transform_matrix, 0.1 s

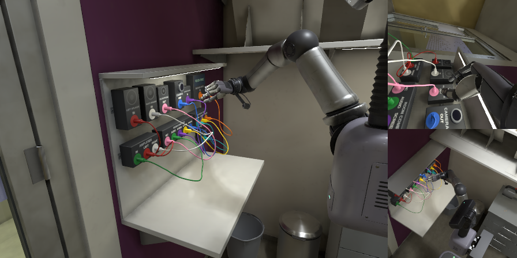R 543 -266 379, 81 32 -49, -2 85 52, 11, tips 12 23 104, 13 56 105, 5 36 62, -9 34 55. Base. Camera 192 539 534, 43 -85 -30, -90 -44 -4
matrix: -0.589 -0.024 0.808 0.543 0.409 0.853 0.324 -0.266 -0.697 0.521 -0.493 0.379; gripper: 0.011; thumb: 0.012 0.023 0.104; index: 0.013 0.056 0.105; middle: 0.005 0.036 0.062; ring: -0.009 0.034 0.055
base: 0.000 0.000 0.000

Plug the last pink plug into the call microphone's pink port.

matrix: -0.623 0.022 0.782 0.483 0.396 0.871 0.291 -0.304 -0.674 0.491 -0.552 0.387; gripper: 0.029; thumb: 0.012 0.010 0.104; index: 0.013 0.068 0.105
